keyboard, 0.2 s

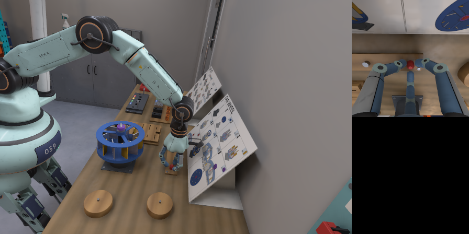R 64 539 598, -1 100 0, -52 -1 -85, 24, tips 0 -19 147, 18 10 147, -18 11 147. Base. Camera 569, 7 47 88, 99 -14 0

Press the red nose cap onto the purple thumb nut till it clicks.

> f6 x10 thumb 0 4 0 index -3 -2 0 middle 3 -2 0
